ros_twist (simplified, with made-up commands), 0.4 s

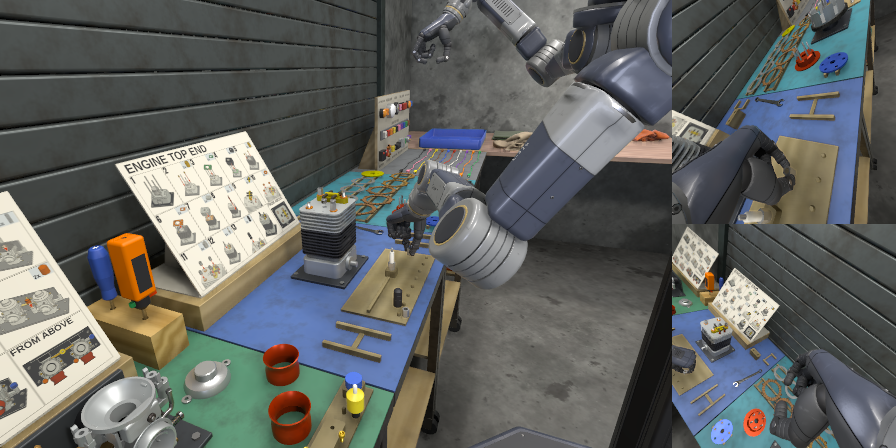R 458 -442 466, -6 17 -98, 94 34 0, 12, tips 17 28 106, 18 66 108, 7 44 74, -10 41 66, -21 39 59. L 425 -112 43, 0 0 -100, -72 69 0, 1, tips 15 -36 124, 16 -58 125, 7 -44 66, -10 -40 59, -21 -40 53. Base. Camera 231 735 457, 39 -84 -37, -91 -41 -4

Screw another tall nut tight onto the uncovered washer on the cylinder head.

right_twist: {linear: {x: 0.000, y: 0.000, z: 0.000}, angular: {x: 0.00, y: 0.00, z: 0.00}}
right_gripper: {position: 0.013}
right_thumb: {thumb_x: 0.000, thumb_y: 0.000, thumb_z: 0.000}
right_index: {index_x: 0.000, index_y: 0.000, index_z: 0.000}
right_middle: {middle_x: 0.000, middle_y: 0.000, middle_z: 0.000}
right_ring: {ring_x: 0.000, ring_y: 0.000, ring_z: 0.000}
right_little: {little_x: 0.000, little_y: 0.000, little_z: 0.000}
left_twist: {linear: {x: 0.008, y: 0.006, z: 0.226}, angular: {x: -0.02, y: -0.02, z: 0.00}}
left_gripper: {position: 0.000}
left_thumb: {thumb_x: 0.000, thumb_y: 0.000, thumb_z: 0.000}
left_index: {index_x: 0.000, index_y: 0.000, index_z: 0.000}
left_middle: {middle_x: 0.000, middle_y: 0.000, middle_z: -0.004}
left_ring: {ring_x: 0.000, ring_y: -0.003, ring_z: -0.005}
left_little: {little_x: -0.001, little_y: -0.001, little_z: -0.003}
cmd_vel: {linear: {x: 0.000, y: 0.000}, angular: {z: 0.000}}
